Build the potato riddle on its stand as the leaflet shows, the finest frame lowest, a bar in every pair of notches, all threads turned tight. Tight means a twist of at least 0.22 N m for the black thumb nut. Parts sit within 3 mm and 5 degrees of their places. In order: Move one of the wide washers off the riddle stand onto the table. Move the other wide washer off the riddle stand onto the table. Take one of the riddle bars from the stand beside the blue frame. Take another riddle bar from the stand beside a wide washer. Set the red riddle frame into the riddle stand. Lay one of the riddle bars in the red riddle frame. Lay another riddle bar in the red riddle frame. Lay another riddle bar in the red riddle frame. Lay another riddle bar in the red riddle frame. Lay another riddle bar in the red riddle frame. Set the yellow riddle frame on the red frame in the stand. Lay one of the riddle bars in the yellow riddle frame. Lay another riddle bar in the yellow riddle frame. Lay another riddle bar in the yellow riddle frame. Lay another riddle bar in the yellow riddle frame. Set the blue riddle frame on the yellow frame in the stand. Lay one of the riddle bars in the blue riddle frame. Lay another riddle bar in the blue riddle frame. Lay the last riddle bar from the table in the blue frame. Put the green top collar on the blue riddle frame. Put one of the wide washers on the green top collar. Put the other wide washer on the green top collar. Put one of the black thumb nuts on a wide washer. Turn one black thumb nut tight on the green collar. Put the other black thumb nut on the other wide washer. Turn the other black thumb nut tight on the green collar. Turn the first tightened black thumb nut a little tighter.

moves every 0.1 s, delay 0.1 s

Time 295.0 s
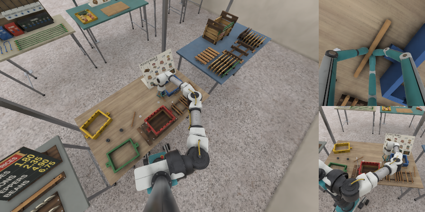C564 R503758406501600500578500562008t500484700i506505699m494505700e561664340

R496459481
R495454469498499502500
R494451462498499502500e526475495
R494452458497499503500e526476494
R493454454497499503500
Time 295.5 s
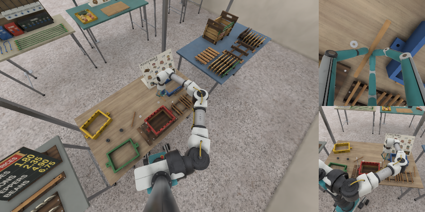C564 R501741396498600499578502563008t500484699i506505699m495505699e571654338

R493459450496499503500
R492464446496499503500
R491472443496499503500
R491481439496499503500
R491489437496499504500
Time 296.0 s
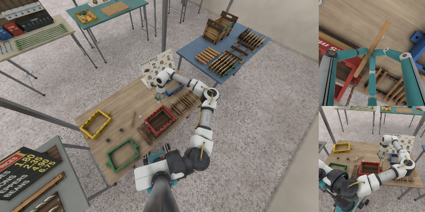C564 R498725373493600495577508564008t500484699i506505699m495505699e582648335

R490495437496499504500
R490498436496499504500e515503493
R490499436496499503500e513501494
R490499436496499503500e510502495
R491499436496499503500e510502495
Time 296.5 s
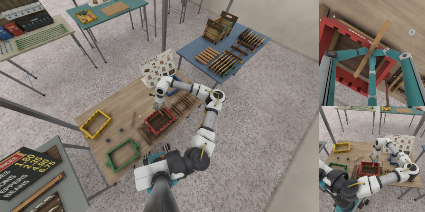C564 R493723345488599490575515564008t500484699i506505699m495505699e589648332

R491501440
R491503446498500502500
R492508458498500501500
R493515474
R495516487
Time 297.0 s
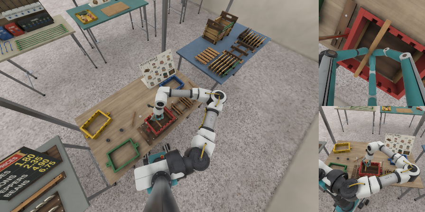C564 R490725322485598487574520564008t500484699i506505699m495505699e588650332

hold
R499503498
hold
hold
hold
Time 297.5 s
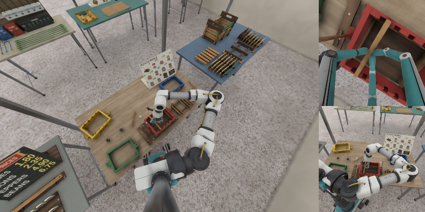C564 R489729320485598486574520564008t500484699i506505699m495505699e588652333

hold
hold
R499499499
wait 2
R496500496500500501500
R494500494
R492501492501500501500
R493502493
R495503495
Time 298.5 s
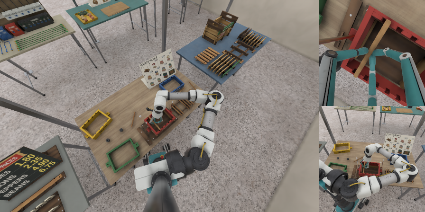C564 R487730319484598487574521564008t500484699i506505699m495505699e586652333

R497503497
R498504498
R499505499
R499506499
R499506499
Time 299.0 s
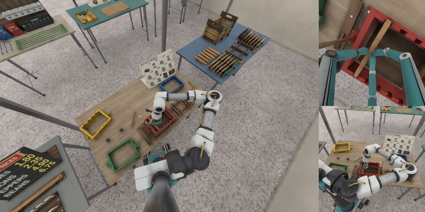C564 R486732318484598487574521564008t500484699i506505699m495505699e586653334

R499505499
hold
hold
hold
hold
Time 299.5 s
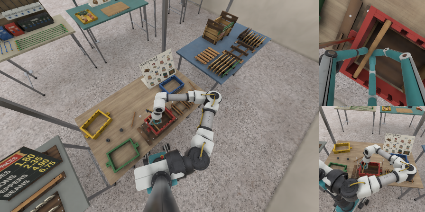C564 R486734318484598487574521564007t500484699i505505699m495505699e585654334

Rt500502499i499498499m501498499
Rt500499500i500499500m500499500
Ri501501500m499501500
Rt500499500i502501500m498501500
Rt500498500i502501500m498501500
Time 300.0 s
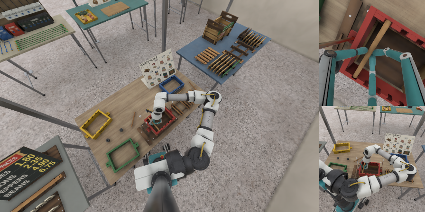C564 R486734318484598487574521564011t500482699i506506699m494506699e585654334

Rt500497500i503501500m497501500
Rt500494500i510505500m490505500
Rt500497500
Rt500499500m493503500
Rt500503500
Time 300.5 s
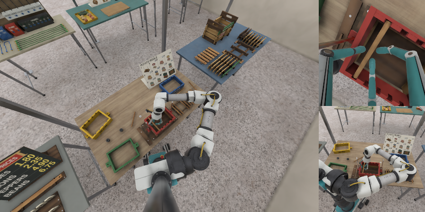C564 R486734318484598487574521564029t500477699i517511699m483510699e585654334

R501492499i501500500m499500500
R503481501
R508467503e511483494
R515455506501500499500
R522447508502500498500
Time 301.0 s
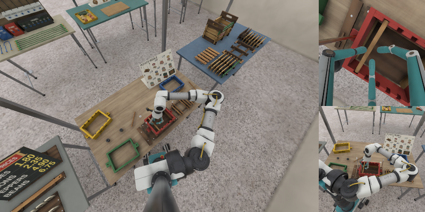C564 R489724319484598487574520564028t500479699i517511699m483510699e589649332

R526442508502500497500
R529441509502500496500
R531442511502500496500e524475482
R536446514503500496500
R541452517503500496500
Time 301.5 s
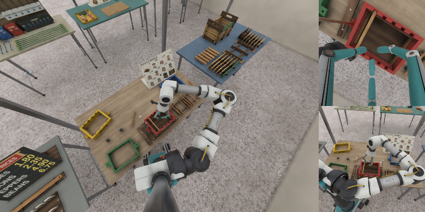C564 R503699325488599491575515565028t500479699i517511699m483510699e599638325

R547461520503500495500
R551470525503500495500
R554480527503499495500
R556488529504499495500e530503472
R556500530504500495500
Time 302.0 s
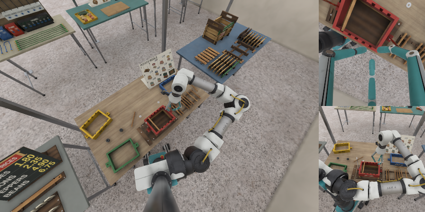C564 R525687336494600496575507566028t500479699i517511699m483510699e611637314

R553511531504500495500
R546526530504500495500
R536540528504500494500
R524551523504500494500
R512559518504500495500
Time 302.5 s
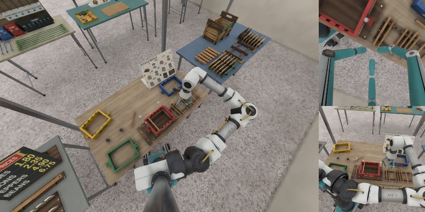C564 R545700350501600501575499566028t500479699i517511699m483510699e619643306

R503562514504500496500e502514500
R497564511504500496500
R493564510504500497500
R491565509504500497500
R492562508503500497500
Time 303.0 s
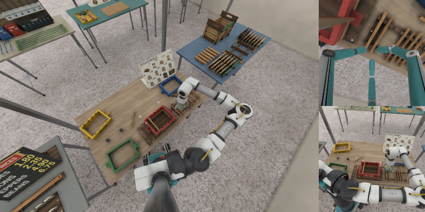C564 R545728356507600506575491566028t500479699i517511699m483510699e617649309

R493557507
R495548505502499499500
R498538503
R500525501e498506501
hold
